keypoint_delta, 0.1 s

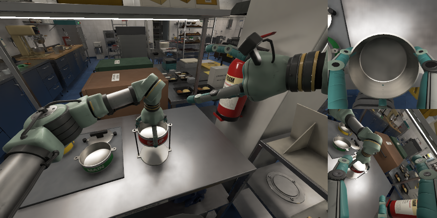R 122 120 314, -60 36 72, 67 -27 69, 142, tips 0 -82 147, 71 41 147, -71 41 147. L -53 403 432, -5 98 18, 73 -8 68, 136, tips 0 80 146, 65 -36 147, -64 -36 148. Base. Camera 570, 0 55 84, 100 0 0

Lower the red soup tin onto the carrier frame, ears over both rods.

R500500500500500500500500500 L500506500489501490511499510t500461505i462535499m538535498 B500500500
